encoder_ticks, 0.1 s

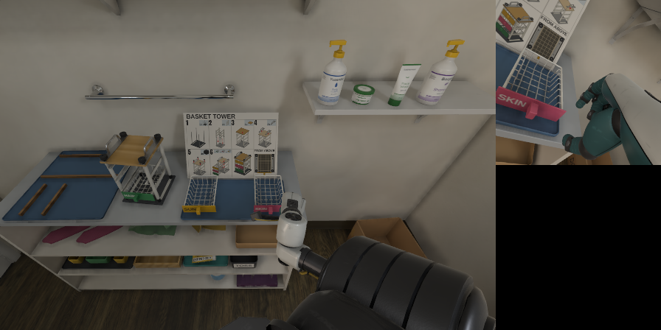R joints -27 32 102 -32 -58 91, 321 -498 103, 21 -28 -94, 51 -78 35, 28, tips 15 17 124, 15 77 125, 7 43 74, -10 40 66, -22 39 60. Torso joints 459. Base. Head -43 43. Camera 51 -61 786, 53 -50 -68, -68 -73 0
1746,2413,3208,1681,1385,3089,28,15,17,124,15,77,125,7,43,74,-10,40,66,-22,39,60,459,0,0,2048,1558,2537

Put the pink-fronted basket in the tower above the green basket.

1746,2415,3206,1683,1389,3089,28,15,17,124,15,77,125,7,43,74,-10,40,66,-21,39,60,459,0,0,2048,1560,2535
